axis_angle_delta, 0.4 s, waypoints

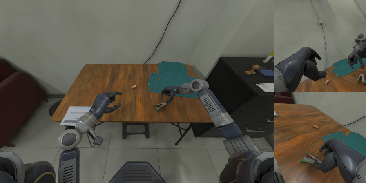R 539 -192 85, -16 30 -94, 89 46 0, 27, tips 15 18 124, 16 76 125, 6 44 74, -10 40 66, -22 39 60. L 409 90 247, 63 -56 -53, -55 16 -82, 27, tips 15 -17 124, 15 -76 126, 6 -43 74, -10 -40 66, -22 -39 59. Base. Head 0 48. Camera 111 -1 639, 67 0 -74, 0 -100 0

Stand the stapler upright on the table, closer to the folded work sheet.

right position: 0.1 0.1 -7.1; rotation: 0.06 0.08 -0.99 0.5; gripper: 2.7; thumb: 0.0 0.0 0.0; index: 0.0 0.0 0.0; middle: 0.0 0.0 0.0; ring: 0.0 0.0 0.0; little: 0.0 0.0 0.0
left position: 0.0 0.0 0.0; gripper: 2.7; thumb: 0.0 0.0 0.0; index: -0.1 0.0 0.0; middle: 0.1 0.0 0.0; ring: 0.0 0.0 0.0; little: 0.0 0.0 0.0
base: 0.0 0.0 0.0
head: -0.1 0.0
